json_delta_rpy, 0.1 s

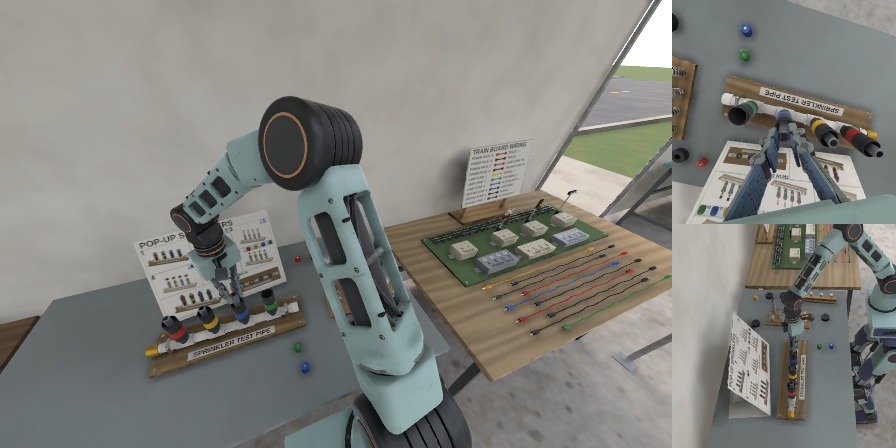R 461 256 195, 0 1 -100, -50 87 1, 18. Base. Camera 1 106 754, 74 -27 -62, -34 -94 0

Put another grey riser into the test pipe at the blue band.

{"arm": {"position": {"x": 0.1, "y": -0.1, "z": -6.3}, "grip": 0.09}}
